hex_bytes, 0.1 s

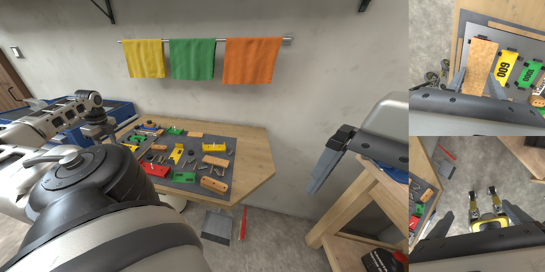R 181 151 68, 0 100 0, 56 0 -83, 110. L -412 354 470, -5 100 1, 26 0 96, 49. Base. Head 56 32. Camera 433, 0 54 84, 100 0 0

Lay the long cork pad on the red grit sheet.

80080080080080080000080080281B8008008009BD800800800800800
